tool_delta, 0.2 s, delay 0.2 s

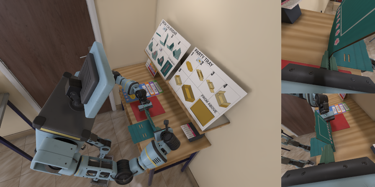R 112 914 497, -26 65 71, 94 1 34, 0. L 68 1055 673, 32 63 -71, -93 8 -35, 2. Base. Camera 1106, 0 75 66, 100 0 0

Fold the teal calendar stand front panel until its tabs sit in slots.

R505504495500501500500 L497506501507499509498 B500500500
